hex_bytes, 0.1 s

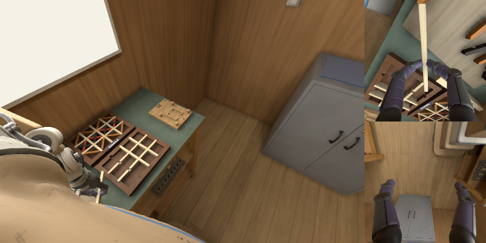R 451 348 -60, 0 100 0, -85 0 52, 126, tips 0 -74 146, 0 74 147. L -311 628 195, 2 100 0, -99 2 -15, 3, tips 0 9 144, 0 -10 146. Base. Head 31 49. Camera 691, 0 75 66, 100 0 0

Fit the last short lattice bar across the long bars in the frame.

8008008008008008000008008008008008008007847A78027FD7FC71BFFF800800800800800800800800800800800
